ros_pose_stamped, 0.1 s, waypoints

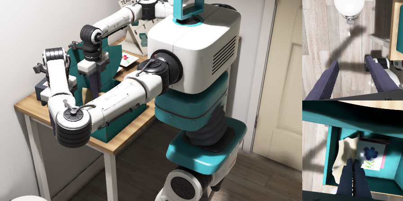R 397 102 148, 0 0 -100, 0 -100 0, 3. L 321 362 198, 0 1 -100, 11 -99 -1, 64. Base. Camera -549 1179 1106, 45 -69 -57, -84 -54 0
right_pose: {position: {x: 0.3974, y: 0.1015, z: 0.1479}, orientation: {x: 1.000, y: 0.001, z: -0.001, w: 0.002}}
right_gripper: {position: 0.0029}
left_pose: {position: {x: 0.3209, y: 0.3622, z: 0.1980}, orientation: {x: -0.998, y: -0.055, z: -0.001, w: 0.003}}
left_gripper: {position: 0.0641}
base: {forward: 0.0000, left: 0.0000, turn_left: 0.000}

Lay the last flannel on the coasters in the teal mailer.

right_pose: {position: {x: 0.3969, y: 0.1060, z: 0.1399}, orientation: {x: 1.000, y: -0.002, z: -0.002, w: 0.001}}
right_gripper: {position: 0.0019}
left_pose: {position: {x: 0.3202, y: 0.3626, z: 0.1984}, orientation: {x: -0.998, y: -0.055, z: 0.000, w: 0.004}}
base: {forward: -0.0006, left: 0.0000, turn_left: 0.000}
